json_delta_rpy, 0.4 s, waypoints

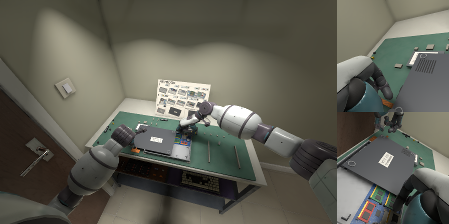R 682 20 51, -7 -4 -100, 3 100 -5, 12, tips 24 35 133, 26 79 135, 9 55 79. L 533 357 59, 6 -4 -100, -67 -75 -1, 10, tips 24 -37 133, 26 -80 135, 9 -54 93. Base. Head 13 41. Camera 131 20 722, 74 17 -66, 22 -98 0

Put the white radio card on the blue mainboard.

{"right": {"position": {"x": 0.1, "y": 8.9, "z": -20.3}, "rotation": {"roll": -0.2, "pitch": -0.2, "yaw": 0.9}, "grip": 0.00, "thumb": {"thumb_x": 1.0, "thumb_y": 3.0, "thumb_z": -1.7}, "index": {"index_x": 0.6, "index_y": -3.9, "index_z": -1.4}, "middle": {"middle_x": 0.0, "middle_y": 0.0, "middle_z": -0.1}}, "left": {"position": {"x": -0.5, "y": -0.4, "z": 0.3}, "rotation": {"roll": -0.1, "pitch": -0.1, "yaw": 0.0}, "grip": 0.09, "thumb": {"thumb_x": -0.1, "thumb_y": 0.5, "thumb_z": 0.5}, "index": {"index_x": -0.1, "index_y": -0.1, "index_z": 0.1}, "middle": {"middle_x": -0.7, "middle_y": -0.4, "middle_z": -0.1}}, "base": {"forward": -0.1, "left": -0.1, "turn_left": 0.0}, "head": {"pan": -0.1, "tilt": 0.0}}
